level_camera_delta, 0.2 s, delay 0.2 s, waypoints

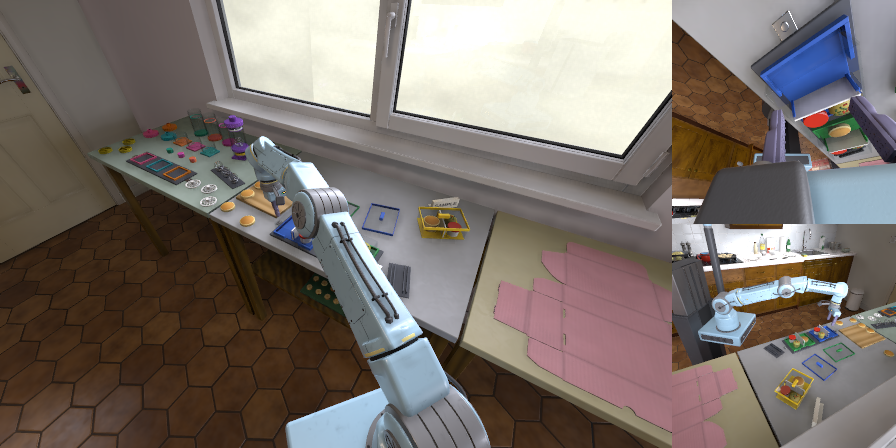R -186 565 687, 11 99 -13, 79 -1 61, 65. Base. Head -18 42. Camera 1462, 0 67 74, 100 0 0

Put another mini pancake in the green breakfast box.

R478500491495442494500 B501500500 E498500
